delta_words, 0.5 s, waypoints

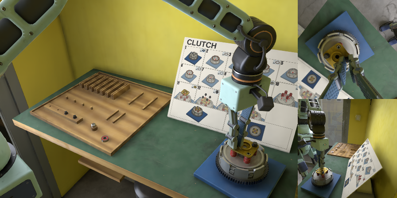R 201 478 522, 0 100 0, -89 0 -46, 9. Base. Camera 610, -3 54 84, 100 6 0

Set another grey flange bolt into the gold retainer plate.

R cw 35 close 9 B500500500
